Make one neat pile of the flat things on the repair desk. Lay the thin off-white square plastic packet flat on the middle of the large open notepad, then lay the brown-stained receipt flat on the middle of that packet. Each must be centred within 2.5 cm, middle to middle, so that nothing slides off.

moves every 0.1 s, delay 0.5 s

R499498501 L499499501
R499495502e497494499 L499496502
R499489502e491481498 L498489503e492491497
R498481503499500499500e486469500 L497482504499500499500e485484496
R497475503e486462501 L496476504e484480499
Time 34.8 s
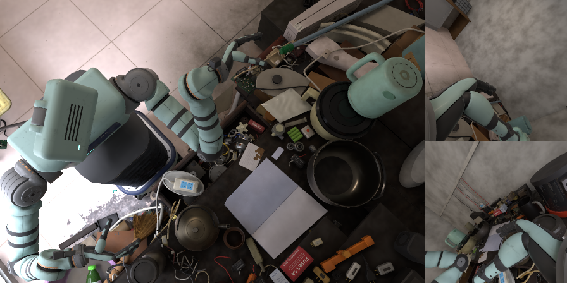C578 R436716229560508580577521440081t513490603i518589604m503590605e339760201 L532675349600498506506471404081t513510603i518411604m503411605e497737294

R498472502e489460501 L497472503e485477500
R500474501e492464502 L500474501e486479501
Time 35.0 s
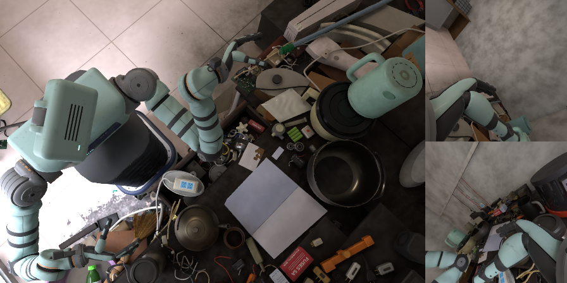C578 R436716229560508580577522440081t513490603i518589604m503590605e338759201 L532674349600498506506471404081t513510603i518411604m503411605e497736294

R500477500e493468503 L501477500e488482503
R500480500e493471503 L501480500e489484504
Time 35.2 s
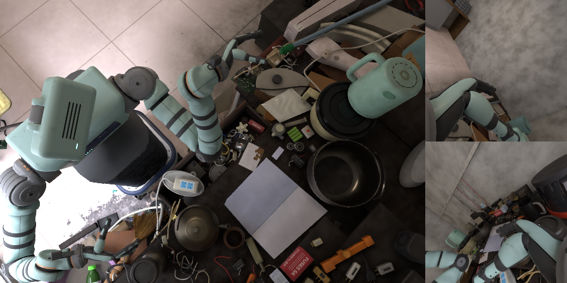C578 R435712229560508580577521440081t513490603i518589604m503590605e335752200 L532670349600498506505470405081t513510603i518411604m503411605e494731293

R500481501e494473503 L500481501e490485504
R500481501e495474503 L500482501e490486504
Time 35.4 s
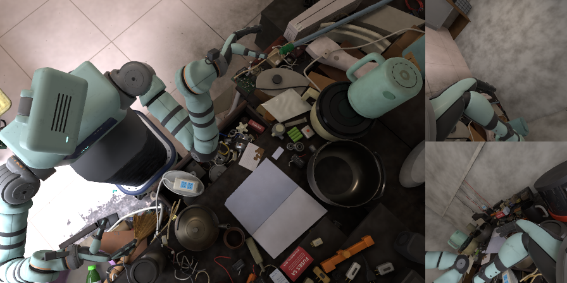C578 R435707229559508580578520440081t513490603i518589604m503590605e334748200 L531666350600497507505470405081t513510603i518411604m503411605e493728293

R500482501e496475504 L500482501e490486504
R500482501e496474503 L501482500e489485504
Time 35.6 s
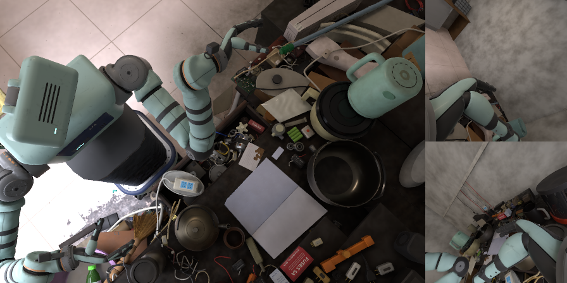C578 R435700229559508580578520440081t513490603i518589604m503590605e331736201 L531659350600497507505470405081t513510603i518411604m503411605e488721293

R501481500e496471502 L501481500e489484503
R501483500500500501500e495473503 L501484500e489486503
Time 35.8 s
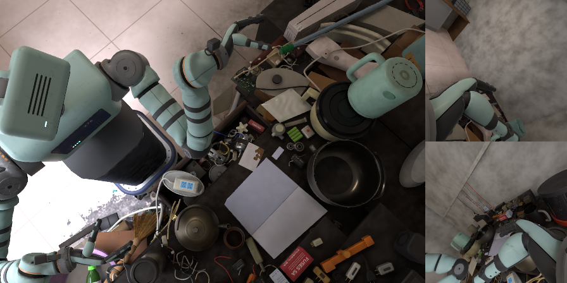C578 R435696229559508580578520440081t513490603i518589604m503590605e329730202 L531655350600497507506470405081t513510603i518411604m503411605e486717294

R500490500e495478504 L501490500500500501500e488492503
R500497500e496488502 L501497500e492498501
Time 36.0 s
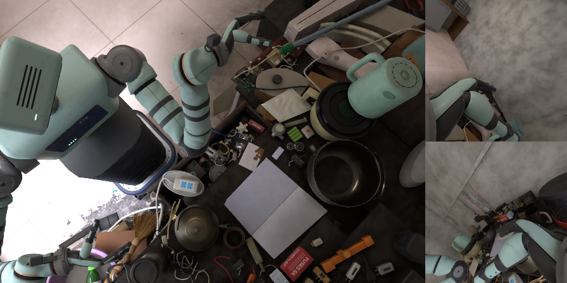C578 R435693229559508580578520440081t513490603i518589604m503590605e329727202 L531652350600497507505470405081t513510603i518411604m503411605e485715295

Re499496499
hold
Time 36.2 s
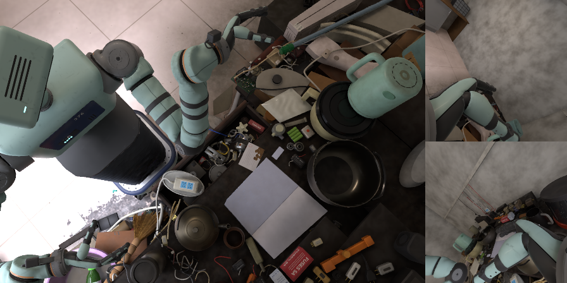C578 R435689229559508580578520440081t513490603i518589604m503590605e328721203 L532648349600497507505470405081t513510603i518411604m503411605e483711295

hold
hold
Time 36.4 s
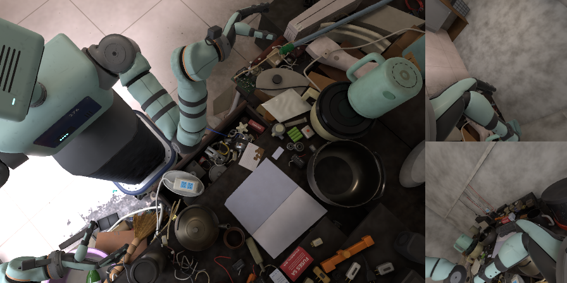C578 R435686229559508580578521440081t513490603i518589604m503590605e326715204 L532645349600497507506470405081t513510603i518411604m503411605e480708296

hold
L499495504501499498500
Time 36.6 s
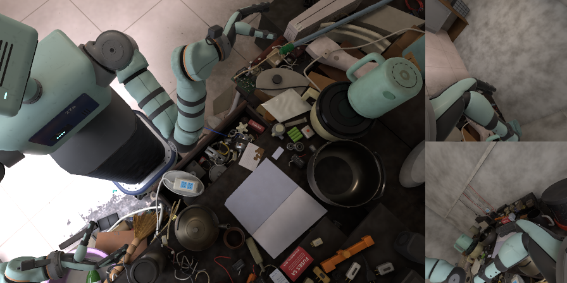C578 R435687229559508580577521440081t513490603i518589604m503590605e325712204 L532645349600498507506471405081t513510603i518411604m503411605e478708296

L500490506503496495500
L501485507505493491500
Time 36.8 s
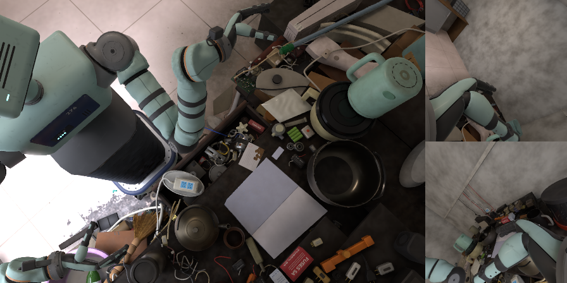C578 R436687228559508580577521440081t513490603i518589604m503590605e325712204 L532645348600498507506471405081t513510603i518411604m503411605e478707296

L501479508508491487500e520517529
L500474506512490483500e526522541
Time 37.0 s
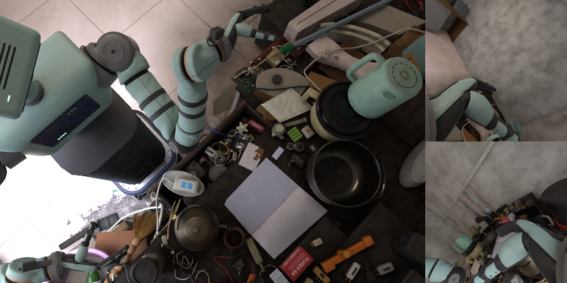C578 R436687228559508580577521440081t513490603i518589604m503590605e325712204 L532645349600498507506471405081t513510603i518411604m503411605e479707296

L500470500516490479500e527524551
L501469489521492476500e527525561
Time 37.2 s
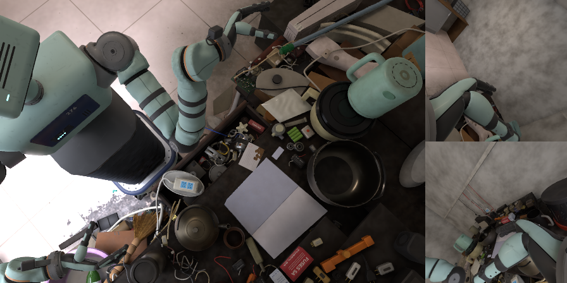C578 R435686229559508580577521440081t513490603i518589604m503590605e325712204 L532644349600496508507472404081t513510603i518411604m503411605e479707296

L503473475527495474500e524523573
L508483458533501474500e519519583
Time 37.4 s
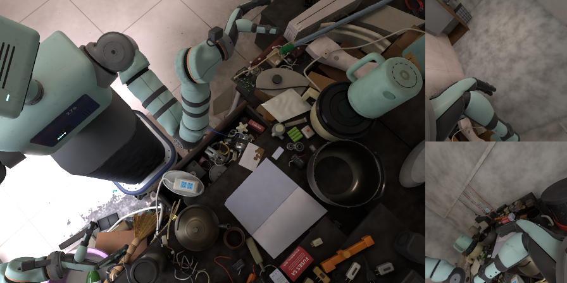C578 R435686228559508580577521440081t513490603i518589604m503590605e325712204 L532640351598488514511475404081t513510603i518411604m503411605e482709300

L514499444539507478500e513510591
L522522435544512483500e506499596
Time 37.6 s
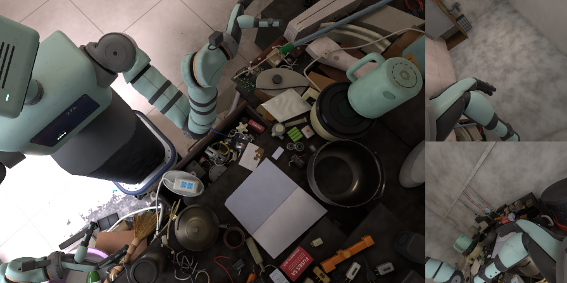C578 R435687229559508580577521440081t513490603i518589604m503590605e325711204 L532632351592468520517486402081t513510603i518411604m503411605e490716314

L531549434546517491500e499487595
L537577442548521501500e493474590
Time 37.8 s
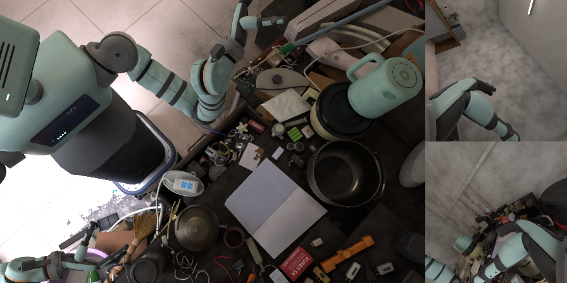C578 R435686229559508580577521440081t513490603i518589604m503590605e325711204 L532626348586452519520497402081t513510603i518411604m503410605e493719321

L541603459549521511500e488461583
L542630482550516521500e485452570
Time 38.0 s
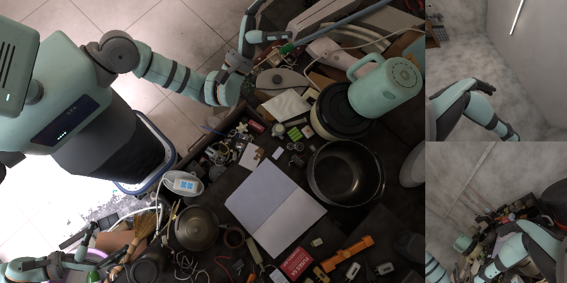C578 R436686229559508580577521440081t513490603i518589604m503590605e325711204 L535624332573432496519527406081t513510603i518411604m503410605e499723348

L534652506547505527500e485460549
L517653527538492527500e488479528
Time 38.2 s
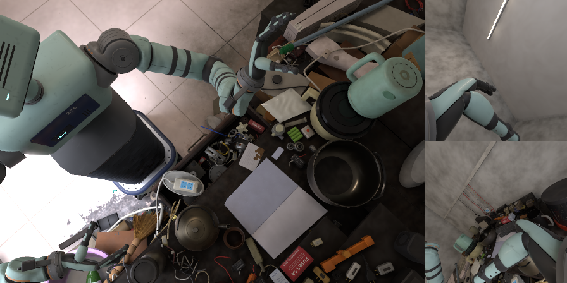C578 R436686229559508580577521440081t513490603i518589604m503590605e325711204 L540630320567431473515549414081t513510603i518411604m503410605e500723358

L502638543532486522500e490492517
L491620553530485518500e492494513
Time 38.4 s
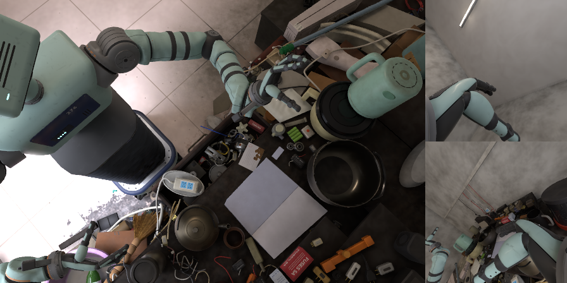C578 R436686229559508580577521440081t513490603i518589604m503590605e325711204 L551657305561456434497582443081t513510603i518411604m503410605e497714386

L483602560528486515500e493494511
L480582561525488512500e494495509
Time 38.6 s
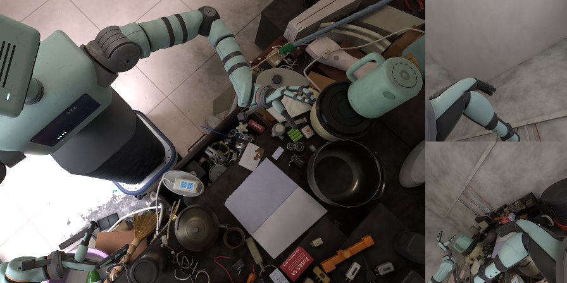C578 R436686229559509580577521440081t513490603i518589604m503590605e325711204 L557682304561485422482593468081t513510603i518411604m503410605e495708393

L480562556521490510500e495495507
L482544545516492507500e497497504
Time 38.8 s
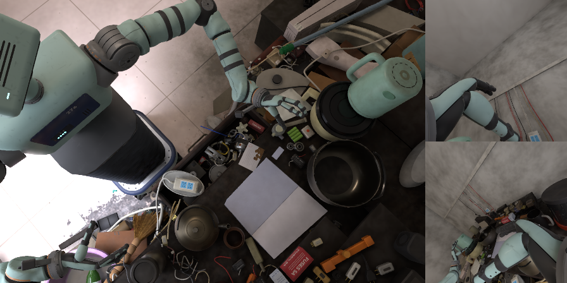C578 R436686229559509580577521440081t513490603i518589604m503590605e325712204 L560724315568523431464593495081t513510603i518411604m503410605e491704401

L486527532512494505500e498498503
L492513517507497503500e499498502
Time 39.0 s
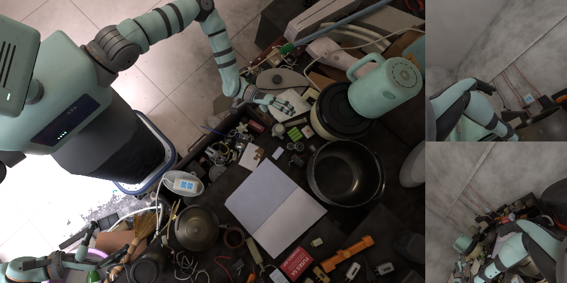C578 R436686229559509580577521440081t513490603i518589604m503590605e325712204 L557749328571544445453588510081t513510603i518411604m503410605e489703404

L496503505
hold
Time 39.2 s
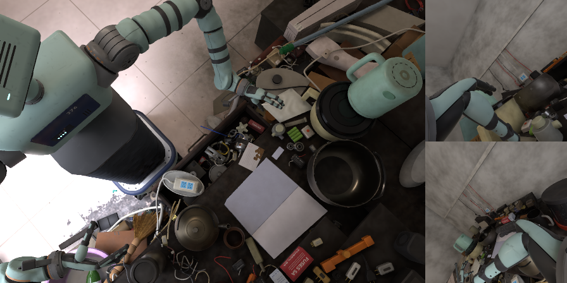C578 R436686229559509580577521440081t513490603i518589604m503590605e325712204 L554761339571554456448583518081t513510603i518411604m503410605e489702405

hold
L499498500
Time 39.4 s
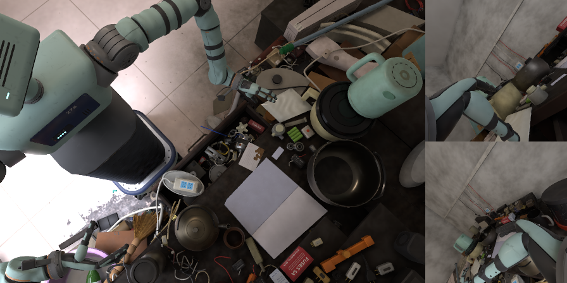C578 R436686229559509580577521440081t513490603i518589604m503590605e325712204 L550771350571563467442578524081t513510603i518411604m503410605e487701407

hold
L499498500
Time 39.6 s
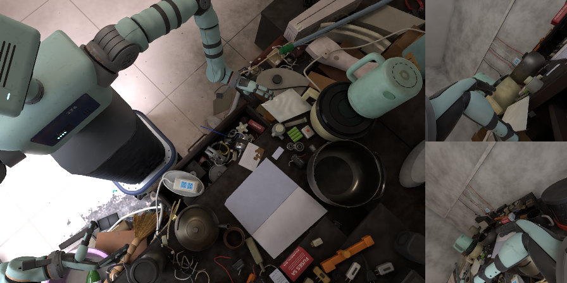C578 R436686229559509580577521440081t513490603i518589604m503590605e325712204 L549772351570564469441577526081t513510603i518411604m503410605e487701407

L499497500
L498496500
hold
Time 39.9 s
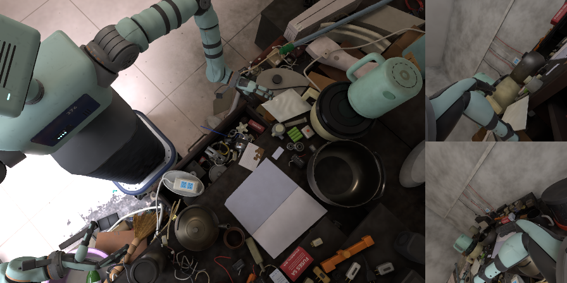C578 R436686229559509580577521440081t513490603i518589604m503590605e325712204 L549772351570564469441577526081t513510603i518411604m503410605e487701407

hold
L500499500m500501500
L500503500t500495501i500505501m500505500
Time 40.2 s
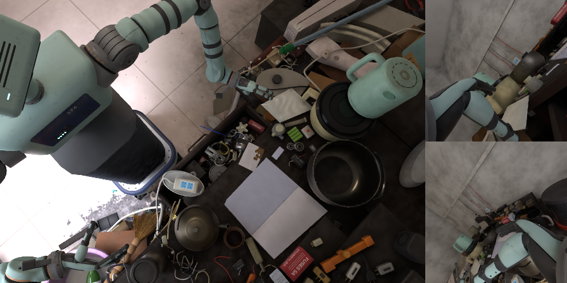C578 R436686229559509580577521440081t513490603i518589604m503590605e325712204 L549772351570564469441577526081t513510603i518411604m503410605e487700407

L500507500
L501508499i500505501m500505500
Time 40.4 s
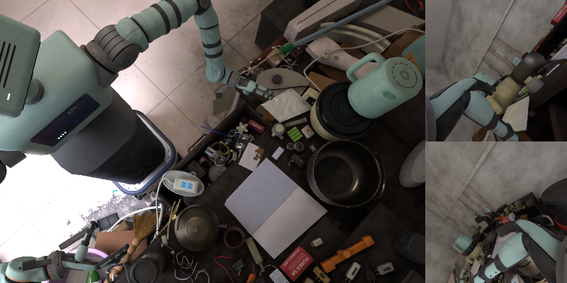C578 R436686229559509580577521440081t513490603i518589604m503590605e325712204 L549772351570564469441577526081t513510603i518411604m503410605e487700407

L501509499t500494500i500505500m500505500
L502510498t500494500i500505500m500505500
L503511498t500495500i500504500m500505500
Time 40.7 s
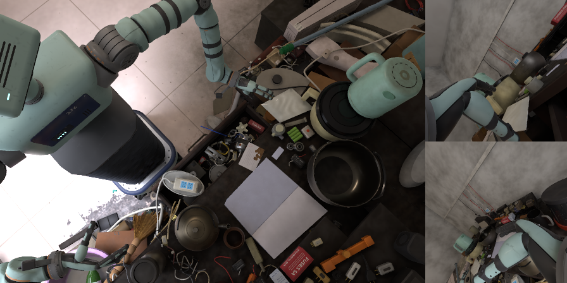C578 R436686229559509580577521440081t513490603i518589604m503590605e325712204 L549772351570564469441577526081t513510603i518411604m503411605e487701407

L505510498t500495500i500504500m500505500
L506509497t500494500i500504500m500505500
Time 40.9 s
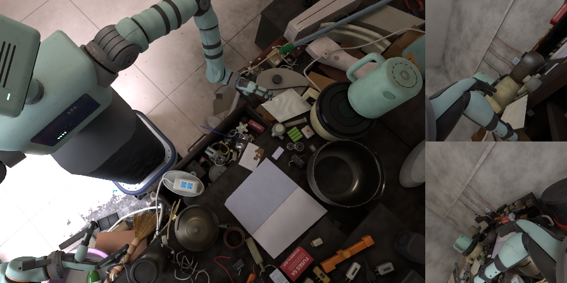C578 R436686229559509580577521440081t513490603i518589604m503590605e325712204 L549774351570564469441577526078t513506604i518416605m503415605e487703406

L508507496t500494500i500504500m500505500
L509504496t500495500i500504500m500505500
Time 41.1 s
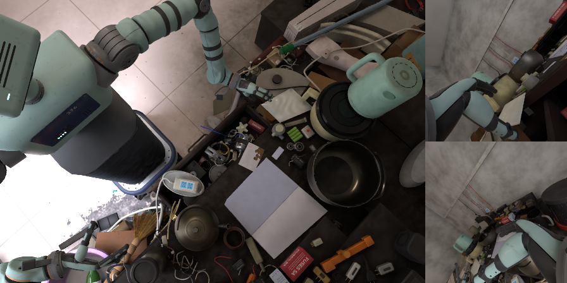C578 R436686229559509580577521440081t513490603i518589604m503590605e325712204 L550777351570564469441577526072t513503604i518419606m504418605e487706406

L509502495t500495500i500504500m500505500
L509502496t500495500i500504500m500505500
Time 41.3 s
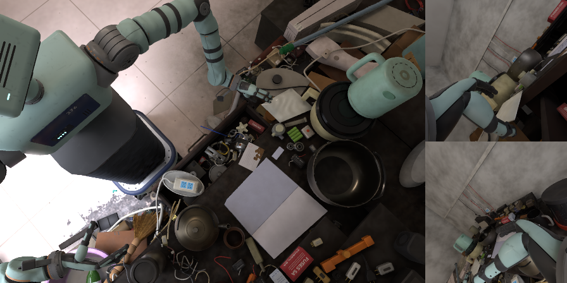C578 R436686229559509580577521440081t513490603i518589604m503590605e325712204 L551780350570564469441577526066t513500604i518421605m504421605e487709404

L508501497t500495500i500505500m500505500
L507501497t500496500i500505500m500505500
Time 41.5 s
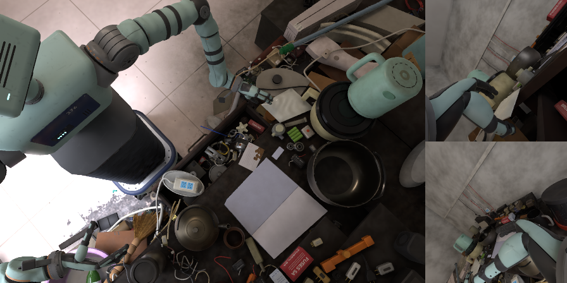C578 R436686229559509580577521440081t513490603i518589604m503590605e325712204 L553782349570564469441577526060t513496604i518424605m504424605e487712403

L505501497t500496500i500505500m500505500
L504500498t500496500i500505500m500505500
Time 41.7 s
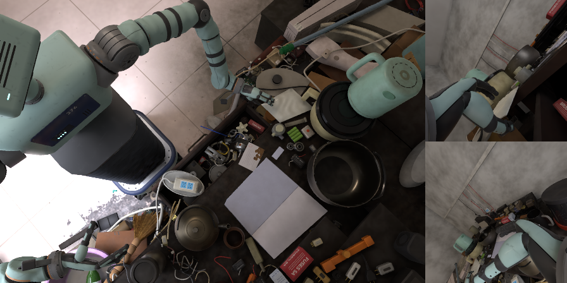C578 R436686229559509580577521440081t513490603i518589604m503590605e325712204 L555783348570564469441577526054t513493604i518427605m504427605e487713402

Lt500496500i500505500m500505500
L498498501t500496500i500505500m500505500
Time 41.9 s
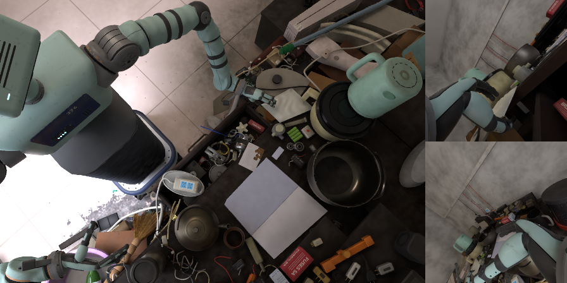C578 R436686229559509580577521440081t513490603i518589604m503590605e325712204 L557784347570564469441577526050t513491604i518428605m504429605e487714401

Lt500496500i500506500m500505500
L497498501t500496500i500505500m500505500
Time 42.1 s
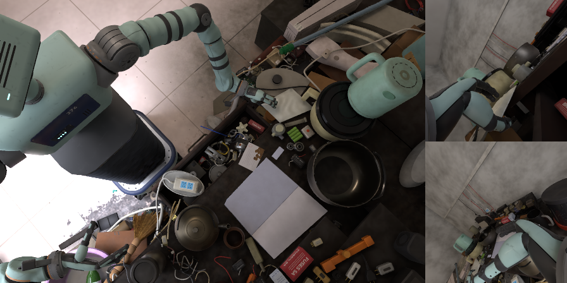C578 R436686229559509580577521440081t513490603i518589604m503590605e325712204 L558784347570564469441577526044t513489604i518432605m504432605e488715400

L497498501t500496500i500506500m500505500
L497497501t500496500i500506500m500505500
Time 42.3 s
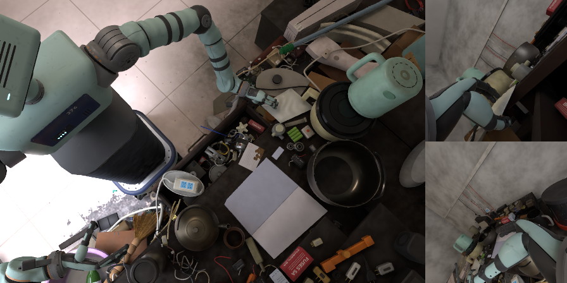C578 R436686229559509580577521440081t513490603i518589604m503590605e325712204 L560785346570564469441577526039t513486604i517434605m504435605e488716399

L497497501t500496500i500506500m500505500
L497498501t500496500i500506500m500505500
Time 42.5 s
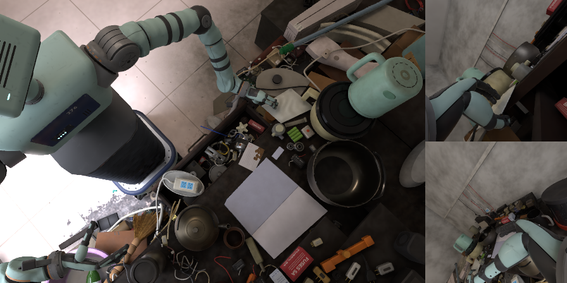C578 R436686229559509580577521440081t513490603i518589604m503590605e325712204 L559785346570564469441577526034t513484604i517438605m504438605e488716399

L498498501t500495500i500506500m500505500
L497498501t500501500i500506500m500500499
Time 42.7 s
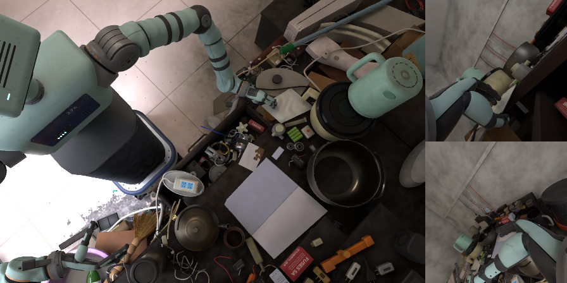C578 R436686229559509580577521440081t513490603i518589604m503590605e325712204 L559785346570564469441577526028t513482604i517441606m504441605e488716399

L497498501t500493498i500505498m500503498
L498498502t502480493i499512494m500507497
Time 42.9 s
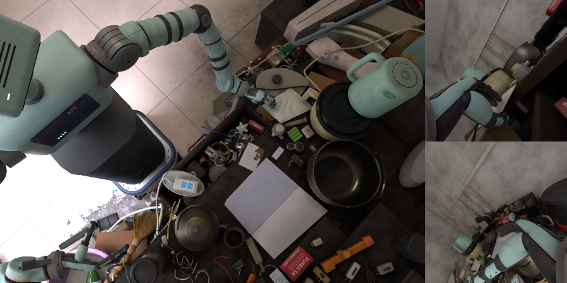C578 R436686229559509580577521440081t513490603i518589604m503590605e325712204 L559785347570564469441577526023t513480605i517445606m504445605e488715400

L498498501t503469486i499519490m500510496
L498498501t504470486i499520490m500511495
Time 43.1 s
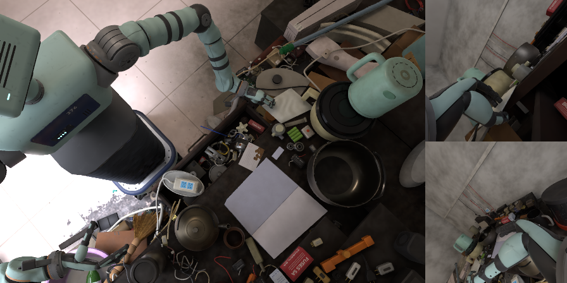C578 R436686229559509580577521440081t513490603i518589604m503590605e325712204 L558785347570564469441577526018t513478605i517448606m504447606e488715400

Lt504474488m500513494
L499500501t503477489i500521489
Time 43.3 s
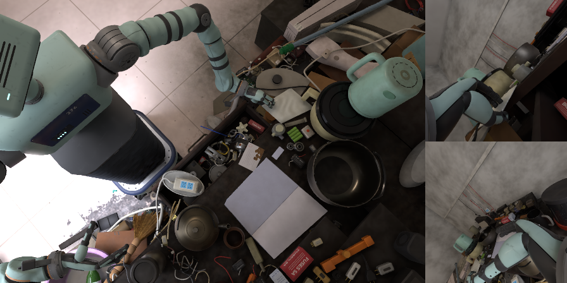C578 R436686229559509580577521440081t513490603i518589604m503590605e325712204 L558784347570564469441577526016t513478605i518450606m504448606e487715400

L499498501m501514493
L499495500
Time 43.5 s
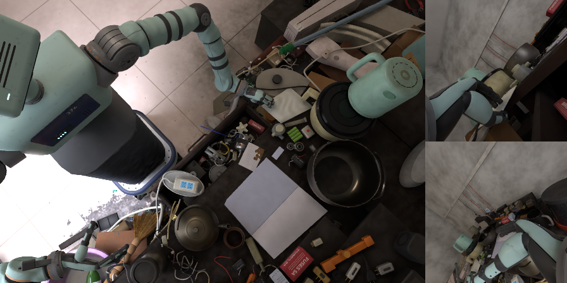C578 R436686229559509580577521440081t513490603i518589604m503590605e325712204 L557784347570564469441577526012t513474604i517452605m504449605e487715401

L499492500
L497492499
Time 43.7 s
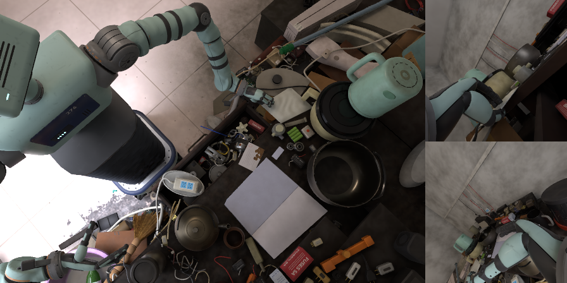C578 R435686229559508580577521440081t513490603i518589604m503590605e325712204 L557783347571563469442578525007t513470602i517452605m503448605e487715401

L493492497i500518491m500511495
L489492496
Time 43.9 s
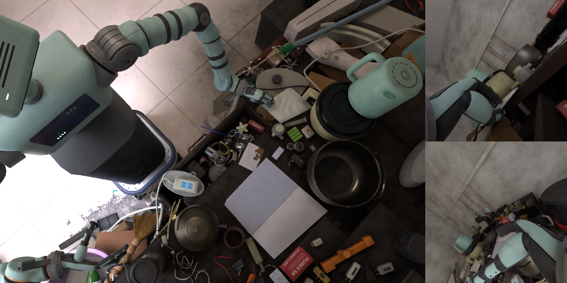C578 R435686229559508580577521440081t513490603i518589604m503590605e325712204 L557783347571563469443578525007t512470602i517452605m502448605e487714401

L484489495
L480483493500500501500i499515492
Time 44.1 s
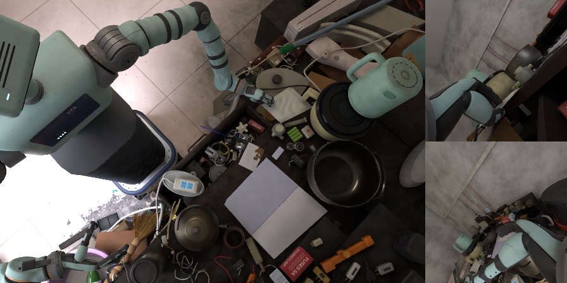C578 R436686229559508580577521440081t513490603i518589604m503590605e325712204 L557782347571563469443578525006t513469602i516453604m503449604e487714401

L479472492499500499500
L481462492498501497500t504475488i499515492m501512495
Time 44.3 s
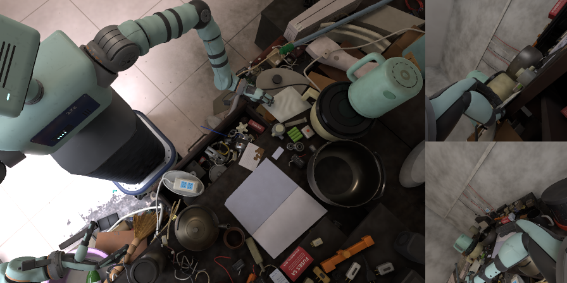C578 R436686229559508580577521440081t513490603i518589604m503590605e325712204 L557780347571563469443578526004t513469602i516455604m504450603e488712402

L487457492498501497500e505467503
L494455493499502497500
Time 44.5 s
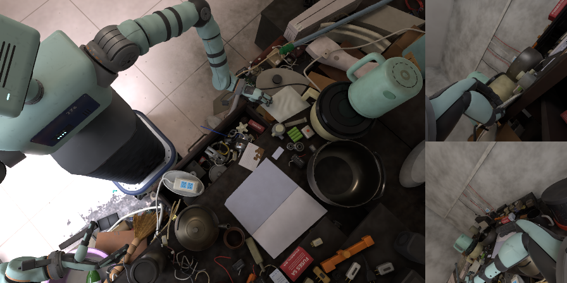C578 R436686229559508580577521440081t513490603i518589604m503590605e325712204 L554778346571563469442577526003t513469602i517456603m503451603e487709404

L497458495499502497500t504476488i499518491m501508496
L498463495498501497500i499520490
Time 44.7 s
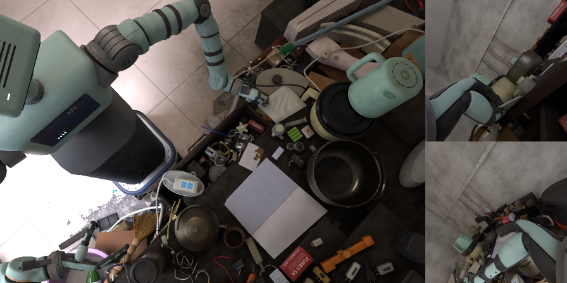C578 R436686229559509580577521440081t513490603i518589604m503590605e325712204 L550775345571563469442577526002t512469602i518458603m503452603e487707405

L499470496498501497500
L499478498t502481491i499520489m500508496
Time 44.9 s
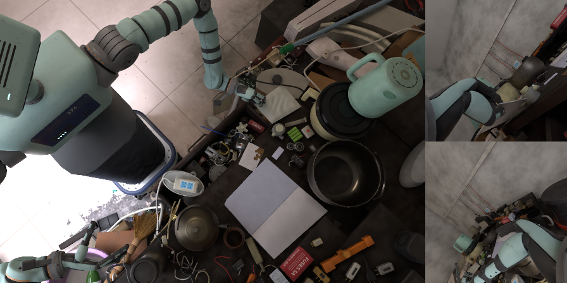C578 R436686229559509580577521440081t513490603i518589604m503590605e325712204 L546767343572561468444579525000t513468602i518458603m503455602e487702406

L499487499t500487495i499516492m500506497
L499495500
